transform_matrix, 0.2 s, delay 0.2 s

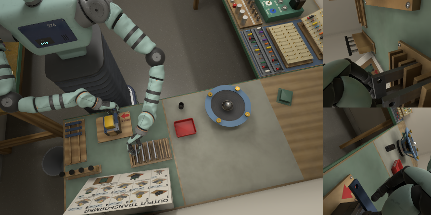R 343 152 89, 31 3 -95, -2 100 2, 11, tips 12 23 104, 13 55 105, 5 37 56. L 570 232 61, 79 0 -62, -1 100 0, 1, tips 13 -31 104, 18 -45 105, 3 -46 105. Base. Camera 776 393 1097, -38 1 -93, 20 98 -7
right matrix: -0.952 -0.017 0.305 0.343 -0.009 1.000 0.028 0.152 -0.306 0.024 -0.952 0.089; gripper: 0.011; thumb: 0.012 0.023 0.104; index: 0.013 0.055 0.105; middle: 0.005 0.037 0.056
left matrix: -0.618 -0.006 0.786 0.570 -0.007 1.000 0.002 0.232 -0.786 -0.004 -0.618 0.061; gripper: 0.001; thumb: 0.013 -0.031 0.104; index: 0.018 -0.045 0.105; middle: 0.003 -0.046 0.105
base: 0.000 0.000 0.000

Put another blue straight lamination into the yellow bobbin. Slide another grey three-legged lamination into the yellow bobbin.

right matrix: -0.952 -0.018 0.305 0.298 -0.009 1.000 0.029 0.157 -0.305 0.025 -0.952 0.088; gripper: 0.012; thumb: 0.013 0.021 0.104; index: 0.013 0.056 0.105; middle: 0.005 0.036 0.059
left matrix: -0.618 -0.006 0.786 0.569 -0.007 1.000 0.002 0.231 -0.786 -0.004 -0.618 0.070; gripper: 0.000; thumb: 0.014 -0.043 0.100; index: 0.017 -0.037 0.102; middle: 0.004 -0.042 0.103
